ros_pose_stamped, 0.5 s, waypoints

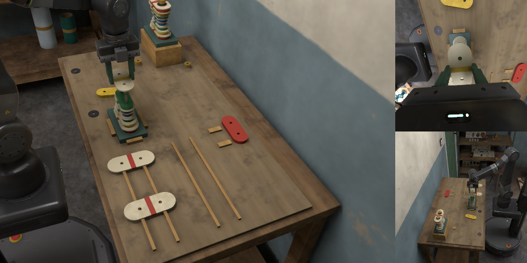R 399 95 196, 1 0 -100, 100 5 1, 51. Camera 250 -843 823, 29 69 -67, 93 -36 4
pose: {position: {x: 0.3993, y: 0.0951, z: 0.1957}, orientation: {x: 0.688, y: 0.726, z: 0.002, w: 0.004}}
gripper: {position: 0.0505}

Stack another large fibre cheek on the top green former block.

pose: {position: {x: 0.3993, y: 0.0951, z: 0.1877}, orientation: {x: 0.687, y: 0.726, z: 0.001, w: 0.003}}
gripper: {position: 0.0375}
